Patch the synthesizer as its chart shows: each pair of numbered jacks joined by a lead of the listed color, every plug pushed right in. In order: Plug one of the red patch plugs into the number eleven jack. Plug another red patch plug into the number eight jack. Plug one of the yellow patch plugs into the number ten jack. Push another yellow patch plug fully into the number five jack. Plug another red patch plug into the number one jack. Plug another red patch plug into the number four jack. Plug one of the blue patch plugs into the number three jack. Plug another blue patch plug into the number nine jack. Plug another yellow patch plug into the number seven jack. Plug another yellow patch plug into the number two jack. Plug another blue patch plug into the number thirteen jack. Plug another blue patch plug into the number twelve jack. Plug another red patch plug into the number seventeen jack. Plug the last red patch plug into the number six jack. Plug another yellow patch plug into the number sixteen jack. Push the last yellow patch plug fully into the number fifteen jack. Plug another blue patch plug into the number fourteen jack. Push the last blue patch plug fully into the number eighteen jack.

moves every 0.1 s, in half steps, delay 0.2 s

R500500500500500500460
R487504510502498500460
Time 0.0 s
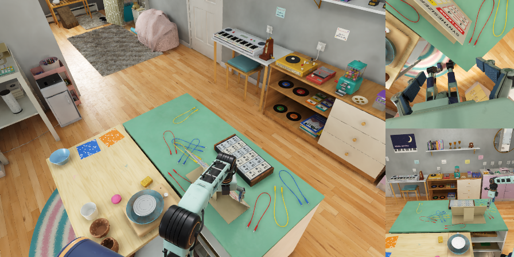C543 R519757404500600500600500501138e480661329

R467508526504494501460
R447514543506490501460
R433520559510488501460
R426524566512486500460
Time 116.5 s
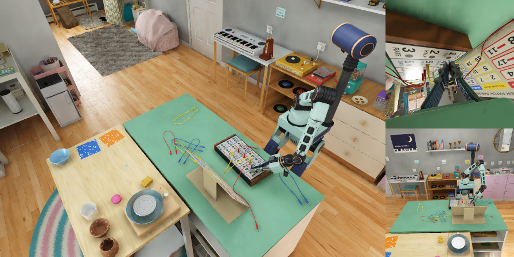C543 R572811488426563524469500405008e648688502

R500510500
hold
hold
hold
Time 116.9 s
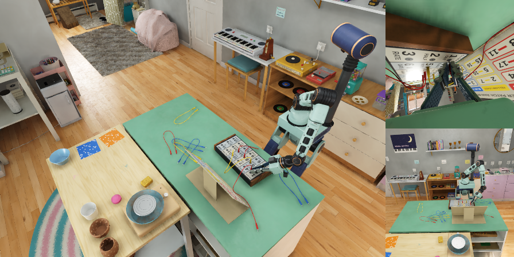C543 R572813488426563524469500405008e648690501

hold
R500500502496500484500
R500498502492500469500
R500498502489500461500
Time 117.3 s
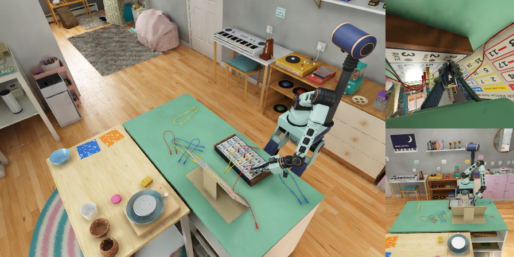C543 R572813488426563524469500405008e648690501

R502498502489500461500
R502500502489500461500
R500500500489500463500
R500504500493500475500
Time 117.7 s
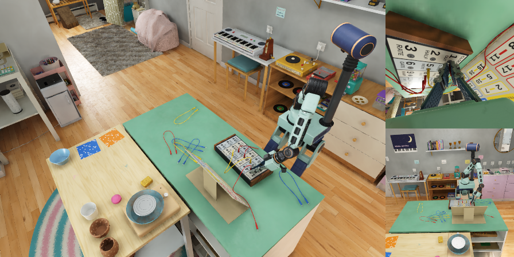C543 R572812488446582517469500405008e634679516

R500508500
hold
hold
hold
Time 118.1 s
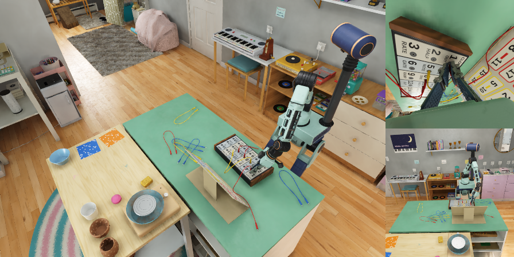C543 R571813488458590513469499405008e629678521

hold
R502506502496500482500
R500506502492500471500
R498512502493500477500
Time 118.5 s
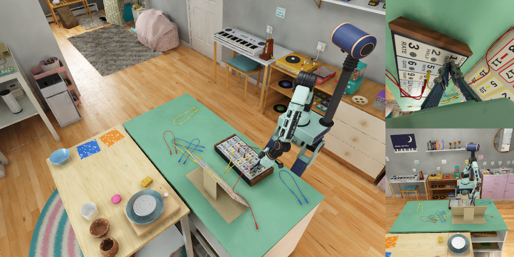C543 R571813488459590513469500405008e627678523

R500518502
R502520500
R502522502
R502516502
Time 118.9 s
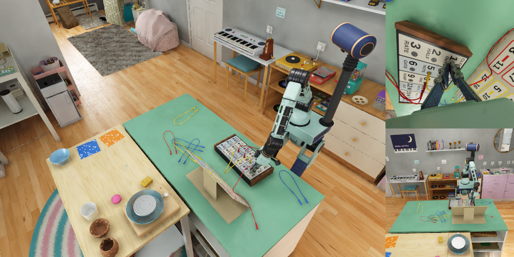C543 R571813488470595509469499405007e622678526

hold
hold
hold
R502510502
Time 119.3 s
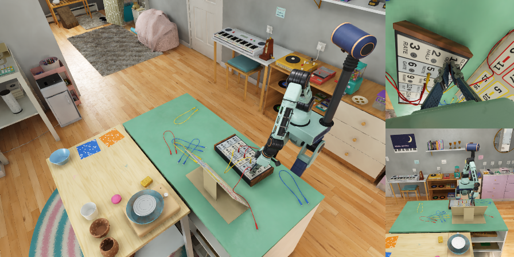C543 R571814488470595509469499405007e622678526

R502504502
R502500502
R502498502
R502496502
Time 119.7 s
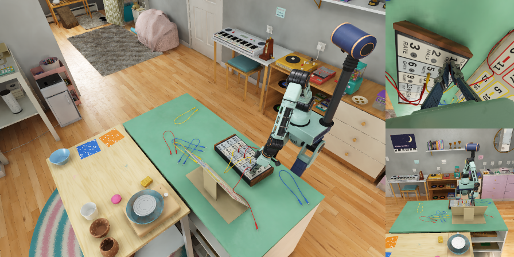C543 R571814488470595509469499405007e622678526

hold
R502494502
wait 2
R502494502502500500511
hold
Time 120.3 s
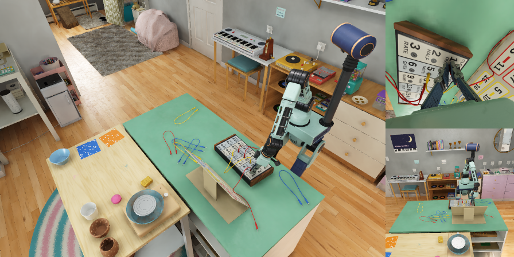C543 R571814488471595509469499405007e621677527

hold
hold
R502488498
R508464497
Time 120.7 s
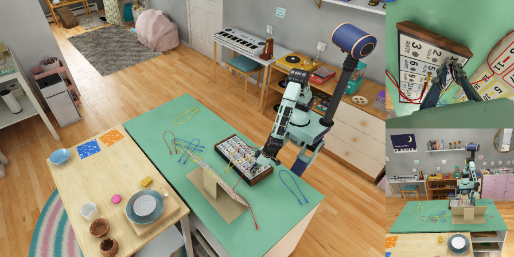C543 R571813489471595510469500405019e622677527

R509440495498508496500
R511424489496518488500
R507424475494526485500
R502434453494530483500
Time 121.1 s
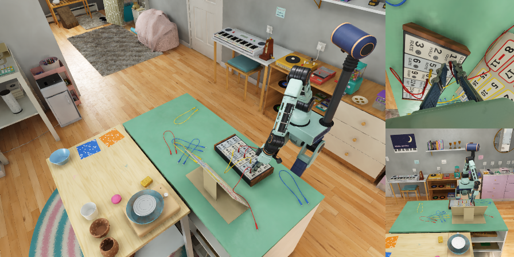C543 R573806488472596509467500406019e624674531

R496452436494532483500
R492466422492532483500
R489478419490532483500
R489488419488532485500
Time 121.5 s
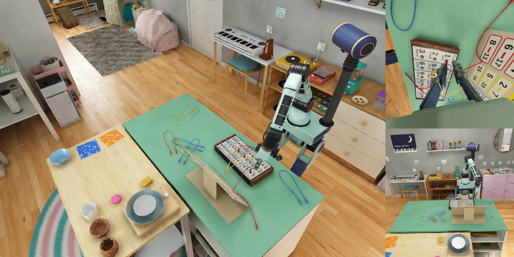C543 R572791477487599509445500416019e620675532

R489494417486532486500
R491496418486532488500
R492498420486530488500
R491498418484530488500
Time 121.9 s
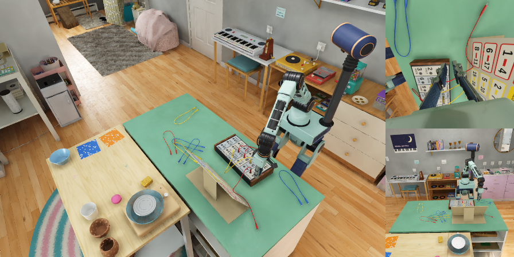C543 R570788461498600503429500430019e615682527

R490500421483532490500
R489498419483532492500
R490500421483532492500
R492504420483532492500
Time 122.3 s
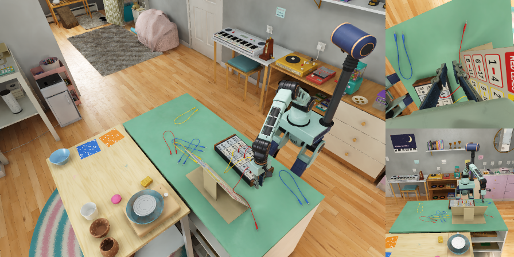C543 R568787444506599491414501449019e609691520

R490512425481532494500
R490524427481532494500
R493538434481532496500
R494552442480532499500
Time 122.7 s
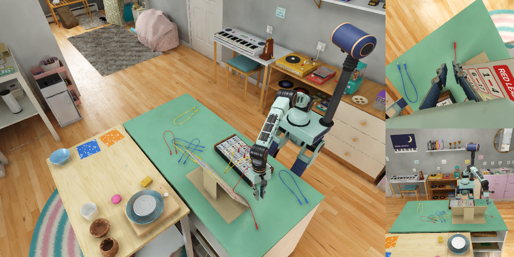C543 R565789427507597478404500470019e607699514

R494562454480532499500
R494568467480532499500
R497570474482528500500
R498562482484526502500
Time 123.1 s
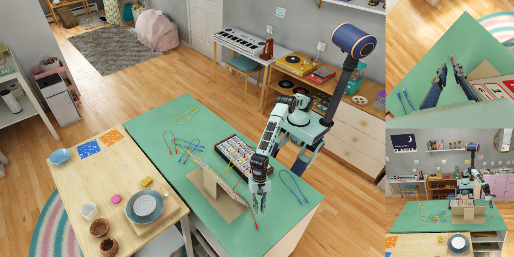C543 R563799414503593463400500494019e606705510

R498552488486522502500
R499542490490516503500
R499526494494510503500
hold
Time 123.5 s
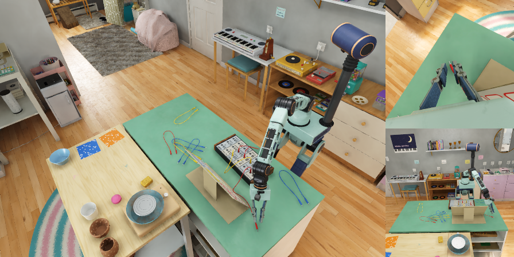C543 R563812409494588453401501513019e605707508

R498502502498502500500
hold
R500500500
R500508502496498501510
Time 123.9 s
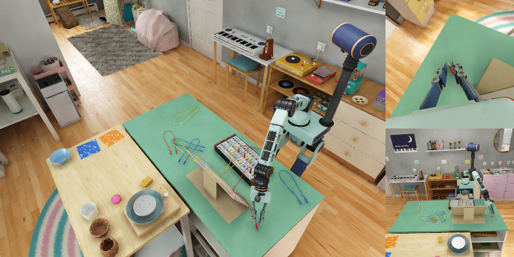C543 R563816409491586451402500518019e606708508

R502526504488498502500
R503542508482498502500
R501546508478498503500
R501540506482498502500
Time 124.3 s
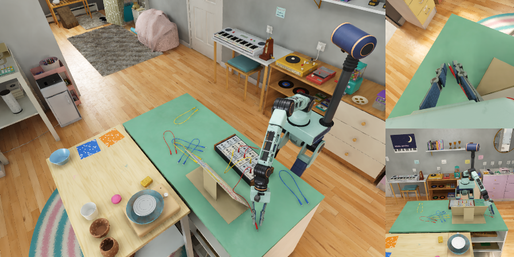C543 R563818409491584447402500517026e603709509

R500532502488498502500
R502522500
hold
hold
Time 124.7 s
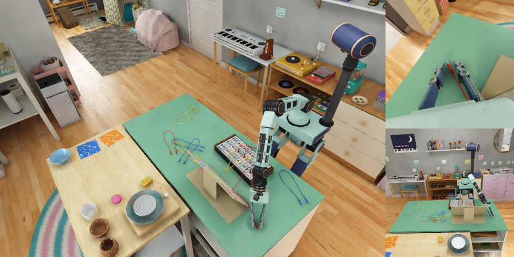C543 R563828410490577437401500516029e592716516

R500504500500500500471
hold
hold
hold
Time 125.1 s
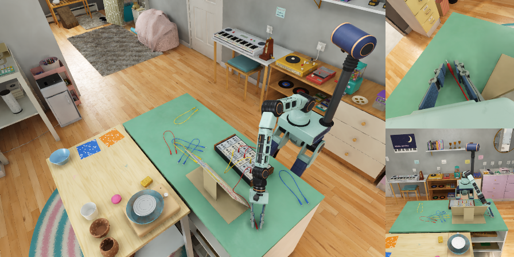C543 R563828410489576436401499516022e592716516

hold
hold
hold
hold
